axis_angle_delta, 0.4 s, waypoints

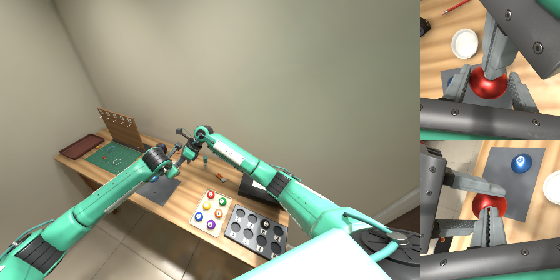R 637 -44 961, 0 68 -73, 91 -30 -29, 2. L 634 -26 947, 48 -22 -85, -84 -41 -37, 54. Camera 137 -30 1506, 73 -26 -63, -34 -94 0

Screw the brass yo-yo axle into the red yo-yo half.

right position: 0.0 0.0 0.0; rotation: 0.00 0.68 -0.74 53.0; gripper: 0.0
left position: 0.0 -0.1 0.0; gripper: 4.5
